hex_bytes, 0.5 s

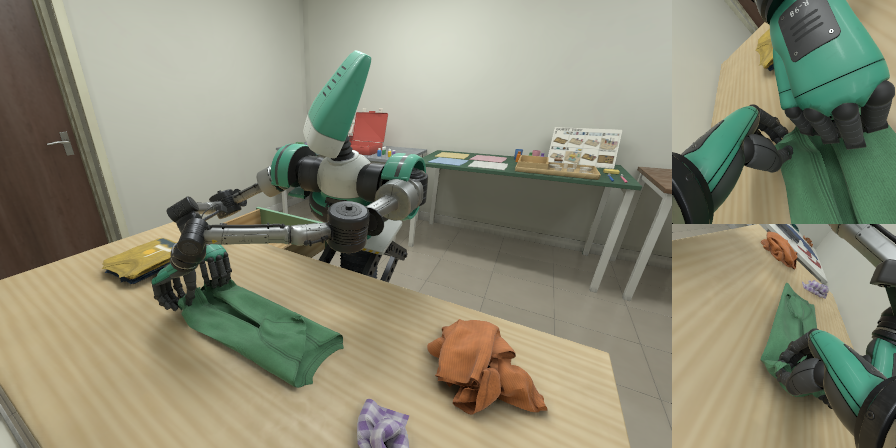R -318 468 734, 9 99 -8, 75 -12 -65, 0, tips 16 44 122, 21 57 124, 4 56 124, -12 54 122, -28 56 109. L -376 471 640, 6 100 -2, 91 -6 -41, 3, tips 16 -41 122, 21 -60 126, 4 -59 125, -13 -55 122, -27 -57 109. Base. Camera 1286, 0 38 92, 100 1 0

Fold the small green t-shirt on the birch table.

8229485EB8247F57FFFEC7FB8118017F67EE7FC8057F28038007F28007FF7F48007D992B5D881E7FB81CFFF8007F17FA80080080080080080080080E8007F580F800800800800
